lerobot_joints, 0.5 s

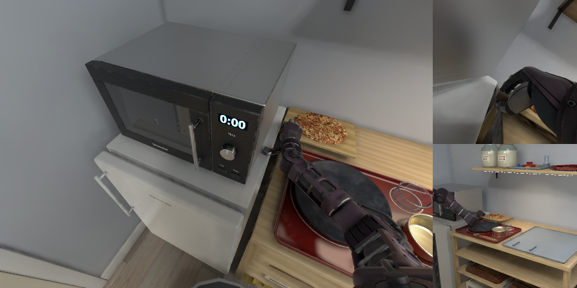R joints 21 41 -31 81 -41 -41 100, 614 -368 849, 68 -22 -70, 59 -40 70, 19, tips 13 25 102, 17 54 105, 4 59 104, -10 58 102, -23 67 92. Torso joints 663. Base. Head -10 48. Camera 128 -16 1381, 65 -11 -75, -17 -98 0
{"j1.pos": 20.8, "j2.pos": 41.0, "j3.pos": -30.9, "j4.pos": 81.0, "j5.pos": -40.8, "j6.pos": -40.8, "j7.pos": 100.2, "grip.pos": 24, "thumb_x.pos": 13.0, "thumb_y.pos": 24.5, "thumb_z.pos": 102.4, "index_x.pos": 17.3, "index_y.pos": 54.4, "index_z.pos": 104.8, "middle_x.pos": 3.6, "middle_y.pos": 58.8, "middle_z.pos": 104.0, "ring_x.pos": -10.5, "ring_y.pos": 58.2, "ring_z.pos": 101.5, "little_x.pos": -23.2, "little_y.pos": 67.0, "little_z.pos": 91.7, "t1.pos": 662.5, "forward.pos": 0.0, "left.pos": 0.0, "turn_left.pos": 0.0, "pan.pos": -10.0, "tilt.pos": 48.5}

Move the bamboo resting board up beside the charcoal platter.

{"j1.pos": 20.8, "j2.pos": 42.6, "j3.pos": -32.1, "j4.pos": 83.3, "j5.pos": -41.6, "j6.pos": -42.3, "j7.pos": 101.7, "grip.pos": 0, "thumb_x.pos": 15.2, "thumb_y.pos": 49.4, "thumb_z.pos": 93.0, "index_x.pos": 16.5, "index_y.pos": 32.7, "index_z.pos": 96.3, "middle_x.pos": 3.6, "middle_y.pos": 49.2, "middle_z.pos": 102.0, "ring_x.pos": -10.4, "ring_y.pos": 51.5, "ring_z.pos": 100.1, "little_x.pos": -23.2, "little_y.pos": 63.9, "little_z.pos": 91.7, "t1.pos": 662.3, "forward.pos": -0.1, "left.pos": 0.0, "turn_left.pos": 0.0, "pan.pos": -10.0, "tilt.pos": 48.5}
